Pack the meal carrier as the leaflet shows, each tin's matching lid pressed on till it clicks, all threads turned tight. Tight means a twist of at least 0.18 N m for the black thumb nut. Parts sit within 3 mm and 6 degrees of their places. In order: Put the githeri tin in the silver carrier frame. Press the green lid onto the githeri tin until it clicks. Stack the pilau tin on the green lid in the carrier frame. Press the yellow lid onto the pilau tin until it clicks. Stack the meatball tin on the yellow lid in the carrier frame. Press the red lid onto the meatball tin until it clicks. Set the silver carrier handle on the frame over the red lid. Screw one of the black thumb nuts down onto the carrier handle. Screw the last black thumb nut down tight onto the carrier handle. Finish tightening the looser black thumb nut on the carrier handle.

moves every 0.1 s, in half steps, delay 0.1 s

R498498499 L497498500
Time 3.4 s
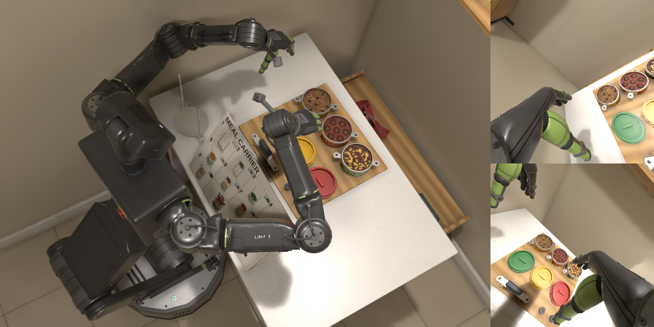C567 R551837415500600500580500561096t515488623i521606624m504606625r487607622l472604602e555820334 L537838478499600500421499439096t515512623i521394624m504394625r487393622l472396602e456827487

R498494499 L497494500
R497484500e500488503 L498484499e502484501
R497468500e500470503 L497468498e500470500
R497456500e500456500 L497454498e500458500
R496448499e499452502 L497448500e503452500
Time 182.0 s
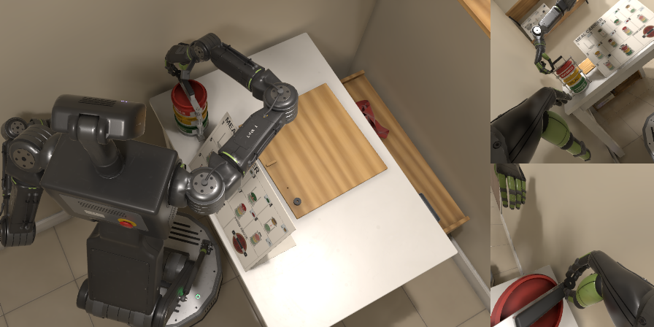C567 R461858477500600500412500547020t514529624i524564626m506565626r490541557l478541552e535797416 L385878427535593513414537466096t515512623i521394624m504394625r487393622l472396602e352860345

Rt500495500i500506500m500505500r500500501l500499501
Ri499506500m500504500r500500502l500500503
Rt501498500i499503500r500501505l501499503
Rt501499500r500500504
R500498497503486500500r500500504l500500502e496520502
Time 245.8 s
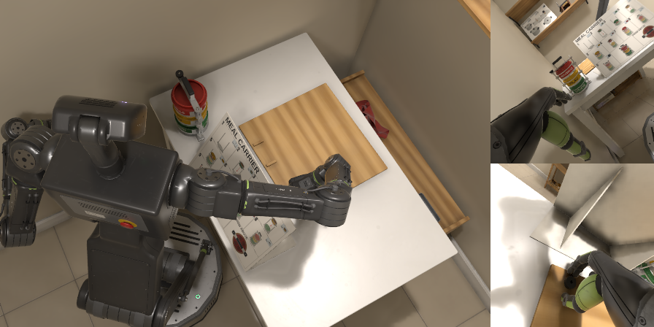C567 R561909385501600500405501469039t515520624i524574625m507574625r490541566l478539559e566808349 L386878427535593513413537467096t515512623i521394624m504394625r487393622l472396602e352860345

hold
hold
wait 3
R498498503
hold
hold
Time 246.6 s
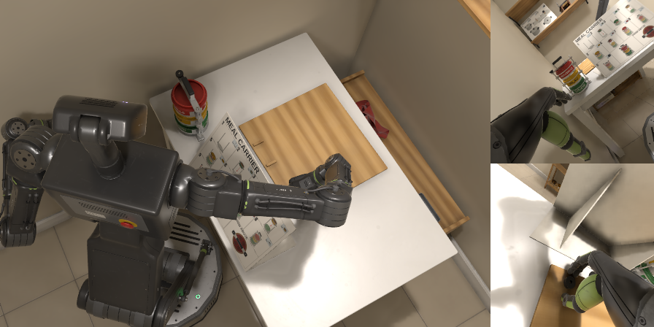C567 R561908385500600500405500469040t515519624i523574626m507574625r490541566l478539559e566807349 L386878427535593513413537467096t515512623i521394624m504394625r487393622l472396602e352860345

R497498500
hold
Rt501507500i498493499m497494500
Rt500510501i499496501m497495501
Rt501515499i499490498m498491497
Rt501516498i500490498m500491497
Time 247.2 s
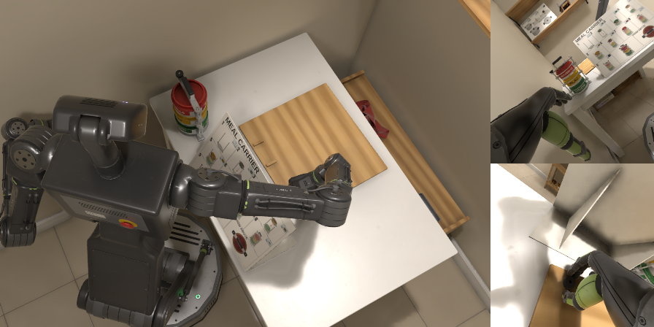C567 R561908385500600500405500469028t516526625i522569626m504570626r490541566l478539559e566807349 L386878427535593513413537467096t515512623i521394624m504394625r487393622l472396602e352860345

Rt503517496m500491496
Rt502519495i500491497m500491496
Rm500491496
Rt500519494
Rt499520494m500491496
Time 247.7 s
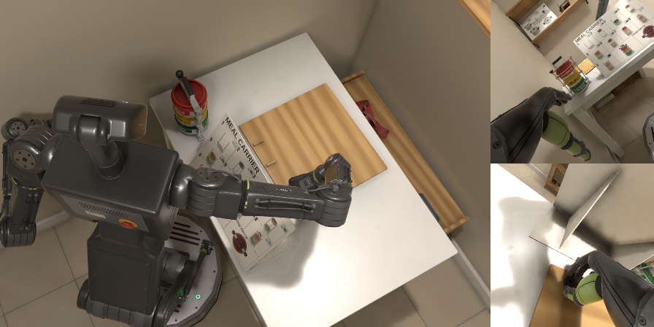C567 R561908385500600500405500469017t517532625i523566625m504563622r490541566l478539559e566807349 L386878427535593513413537467096t515512623i521394624m504394625r487393622l472396602e352860345

Ri499491498
Rm501492496
hold
hold
R497492500
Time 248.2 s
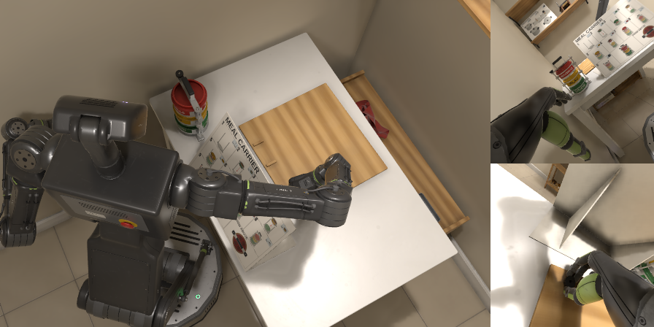C567 R561908385500600500405500469017t515532625i523566625m504563622r490541566l478539559e566807349 L386878427535593513413537467096t515512623i521394624m504394625r487393622l472396602e352860345

R497484500
R497470500
R497460500
R500464500
R500474500
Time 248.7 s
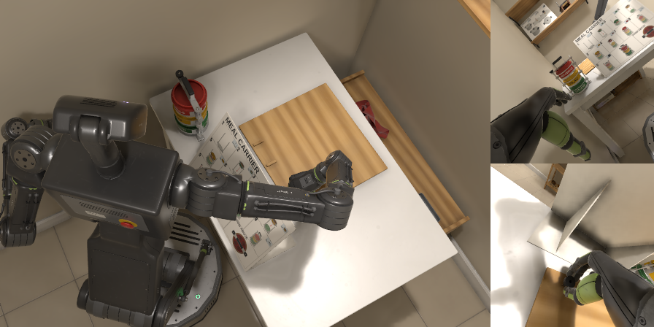C567 R561902385500600500405500469017t515532625i523566625m504563622r490541566l478539559e566805346 L386878427535593513413537467096t515512623i521394624m504394625r487393622l472396602e352860345

hold
R499494502
hold
hold
R496482502498496499500
R493462510498492499500
